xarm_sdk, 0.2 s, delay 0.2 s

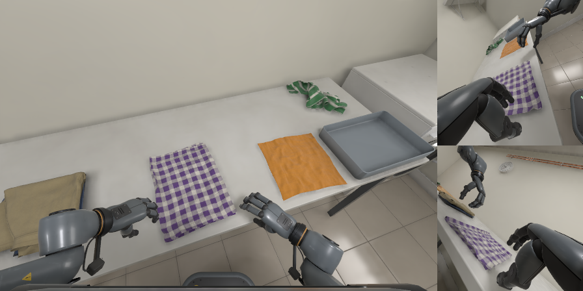R 340 -109 872, 46 52 -72, 47 55 69, 59, tips 17 10 123, 27 85 125, 6 85 125, -16 84 121. L 292 223 911, 1 1 -100, -71 70 0, 42, tips 17 -17 123, 26 -76 125, 6 -76 125, -15 -76 121. Base. Head 0 52. Camera 125 -1 1504, 62 0 -78, 0 -100 0
right.set_servo_cartesian([339.5, -108.8, 872.3, 136.0, 0.3, 139.1])
right.set_gripper_position(525)
right.move_thumb(16.6, 9.5, 123.4)
right.move_index(27.1, 85.5, 125.0)
right.move_middle(5.6, 85.0, 124.6)
right.move_ring(-15.9, 84.1, 121.0)
left.set_servo_cartesian([292.0, 223.0, 911.0, -179.9, 0.7, -134.6])
left.set_gripper_position(374)
left.move_thumb(17.0, -17.4, 123.4)
left.move_index(26.2, -75.9, 124.8)
left.move_middle(5.6, -76.3, 124.7)
left.move_ring(-15.2, -76.4, 121.2)
base.move(0.0, 0.0, 0.0)
head.move(0.0, 51.7)

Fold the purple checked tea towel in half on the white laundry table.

right.set_servo_cartesian([341.9, -130.6, 869.3, 137.7, 0.4, 143.0])
right.set_gripper_position(453)
right.move_thumb(17.0, 17.0, 123.5)
right.move_index(26.9, 80.8, 124.9)
right.move_middle(5.6, 81.6, 124.7)
right.move_ring(-15.9, 81.4, 121.0)
left.set_servo_cartesian([297.8, 254.9, 921.0, -180.4, 1.2, -123.8])
left.set_gripper_position(415)
left.move_thumb(17.0, -14.8, 123.4)
left.move_index(26.2, -78.2, 124.8)
left.move_middle(5.6, -77.7, 124.7)
left.move_ring(-15.2, -77.8, 121.2)
head.move(-0.2, 51.7)
